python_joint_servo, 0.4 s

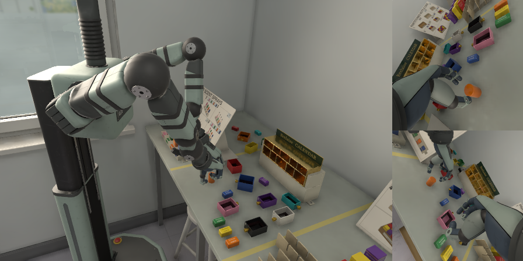R joints 125 23 23 122 1 16 -57, 448 -97 140, -1 -1 -100, 70 72 -1, 12, tips 14 22 91, 14 57 91, 6 37 63, -8 34 56. L joints 115 -2 19 119 13 39 -5, 448 86 67, 0 0 -100, -97 26 0, 40, tips 12 -13 105, 20 -65 105, 5 -65 105, -8 -34 55. Torso joints 816. Base. Camera 465 -818 708, -9 88 -46, 99 11 2
right.servo_j([2.184, 0.397, 0.396, 2.124, 0.026, 0.273, -0.992])
right.gripper.move(0.012)
right.move_thumb(0.014, 0.022, 0.091)
right.move_index(0.014, 0.057, 0.091)
right.move_middle(0.006, 0.037, 0.063)
right.move_ring(-0.008, 0.034, 0.056)
left.servo_j([2.015, -0.040, 0.330, 2.069, 0.227, 0.680, -0.089])
left.gripper.move(0.040)
left.move_thumb(0.012, -0.013, 0.105)
left.move_index(0.020, -0.065, 0.105)
left.move_middle(0.005, -0.065, 0.105)
left.move_ring(-0.008, -0.034, 0.055)
torso.move(0.816)
base.move(0.000, 0.000, 0.000)

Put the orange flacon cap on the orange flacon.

right.servo_j([2.184, 0.395, 0.397, 2.122, 0.027, 0.271, -0.990])
right.move_thumb(0.014, 0.021, 0.091)
right.move_ring(-0.008, 0.034, 0.055)
left.servo_j([1.991, -0.042, 0.323, 2.048, 0.218, 0.684, -0.098])
left.move_index(0.020, -0.066, 0.105)
left.move_ring(-0.008, -0.034, 0.054)
